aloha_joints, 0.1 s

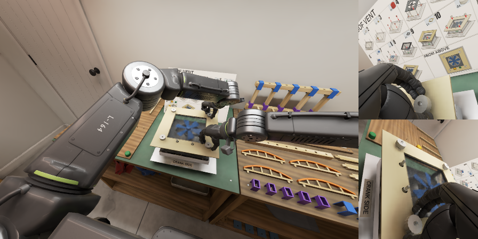R joints 110 37 -113 123 73 -41 41, 434 -15 145, 0 0 -100, 58 82 0, 34, tips 12 16 104, 20 63 105, 5 63 106, -8 34 56, -18 33 50. L joints 107 -1 -118 67 80 -77 102, 622 -7 147, 0 0 -100, -84 -54 0, 28, tips 13 -20 105, 20 -59 105, 5 -61 105, -8 -33 55, -18 -33 50. Torso joints 726. Base. Camera 130 21 542, 71 19 -68, 26 -97 0
[1.861, -0.019, -2.064, 1.161, 1.395, -1.343, 1.782, 0.34, 0.013, -0.020, 0.105, 0.020, -0.059, 0.105, 0.005, -0.061, 0.105, -0.008, -0.033, 0.055, -0.018, -0.033, 0.050, 1.928, 0.642, -1.978, 2.150, 1.282, -0.720, 0.720, 0.42, 0.012, 0.016, 0.104, 0.020, 0.063, 0.105, 0.005, 0.063, 0.106, -0.008, 0.034, 0.056, -0.018, 0.033, 0.050, 0.726, 0.000, 0.000, 0.000]

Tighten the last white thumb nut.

[1.858, -0.010, -2.063, 1.162, 1.391, -1.330, 1.774, 0.26, 0.013, -0.022, 0.105, 0.020, -0.054, 0.105, 0.005, -0.057, 0.105, -0.008, -0.033, 0.055, -0.018, -0.033, 0.051, 1.909, 0.629, -1.996, 2.139, 1.265, -0.724, 0.719, 0.44, 0.010, 0.016, 0.104, 0.021, 0.066, 0.107, 0.005, 0.063, 0.106, -0.008, 0.034, 0.056, -0.018, 0.033, 0.049, 0.724, 0.000, 0.000, 0.000]
